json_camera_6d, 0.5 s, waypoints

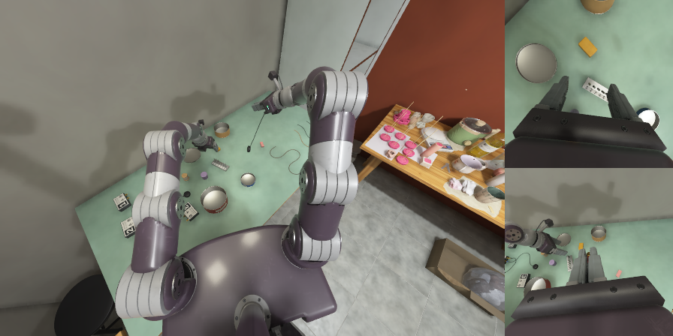R 18 -269 736, -65 -8 75, 59 -67 45, 8. L -237 -109 927, 5 21 98, 99 12 -8, 72. Base. Camera 841, 0 -56 -83
{"right": {"position": [0.018, -0.269, 0.736], "rotation": [-0.466, -0.740, -0.485, 0.595, -0.668, 0.447], "gripper": 0.008}, "left": {"position": [-0.237, -0.109, 0.927], "rotation": [0.137, -0.969, 0.204, 0.989, 0.123, -0.080], "gripper": 0.072}, "base": [0.000, 0.000, 0.000]}

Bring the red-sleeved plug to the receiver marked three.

{"right": {"position": [0.018, -0.269, 0.735], "rotation": [-0.466, -0.740, -0.486, 0.595, -0.668, 0.447], "gripper": 0.000}, "left": {"position": [-0.237, -0.109, 0.927], "rotation": [0.137, -0.969, 0.204, 0.989, 0.123, -0.080], "gripper": 0.072}, "base": [0.000, 0.000, 0.000]}
